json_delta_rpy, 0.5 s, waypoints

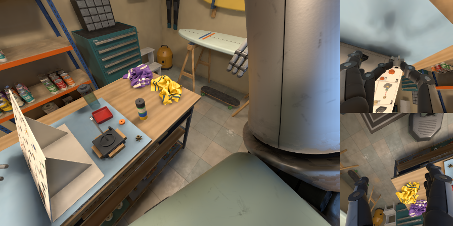R 347 -500 363, 0 0 -100, 0 100 0, 126, tips 0 -75 145, 23 74 147, 0 74 147, -23 74 147. L 608 494 91, 39 -39 -83, 72 70 1, 12, tips 0 17 144, 23 -81 144, 0 -13 146, -23 -83 143. Base. Camera 123 -37 578, 57 -33 -75, -50 -87 0

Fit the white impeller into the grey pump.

{"right": {"position": {"x": -0.4, "y": -0.8, "z": -0.3}, "rotation": {"roll": 0.1, "pitch": 0.0, "yaw": 0.0}}, "left": {"position": {"x": -15.2, "y": -56.2, "z": 114.5}, "rotation": {"roll": -0.2, "pitch": 0.4, "yaw": 7.2}, "grip": 0.00, "thumb": {"thumb_x": 0.0, "thumb_y": -8.3, "thumb_z": -3.1}, "index": {"index_x": 0.0, "index_y": 3.5, "index_z": 1.2}, "middle": {"middle_x": 0.0, "middle_y": 11.4, "middle_z": -4.7}, "ring": {"ring_x": 0.0, "ring_y": 1.9, "ring_z": 1.0}}, "base": {"forward": -0.4, "left": -0.2, "turn_left": 0.0}}
